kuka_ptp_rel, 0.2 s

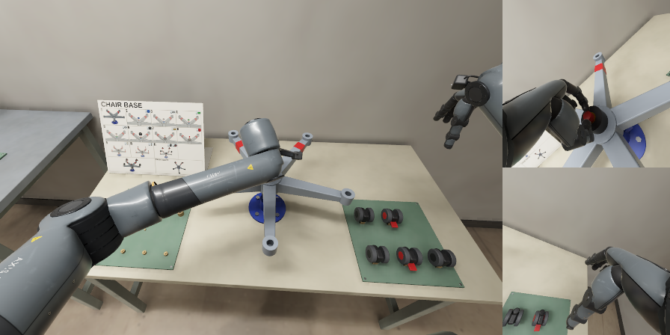R joints -2 70 22 108 50 -87 39, 499 -578 371, 0 -1 -100, 82 -57 0, 96, tips 17 -13 122, 29 106 123, 6 107 125, -18 107 121. L joints 63 15 -68 84 31 -70 61, 599 -154 215, 1 -1 -100, -93 37 -2, 6, tips 16 -29 108, 25 -60 110, 6 -45 64, -14 -43 57. Torso joints 681. Base. Head -10 46. Camera 130 -15 711, 69 -12 -72, -18 -98 0

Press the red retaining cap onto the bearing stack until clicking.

R: PTP_REL {A1 0.02, A2 0.00, A3 -0.02, A4 -0.06, A5 0.01, A6 0.03, A7 -0.03}
L: PTP_REL {A1 0.03, A2 -0.04, A3 -0.01, A4 -0.07, A5 0.02, A6 0.01, A7 -0.01}
L: GRIP(9.6)
L: SET_thumb({thumb_x -0.3, thumb_y 3.8, thumb_z -0.3})
L: SET_index({index_x 0.1, index_y -1.0, index_z -0.3})
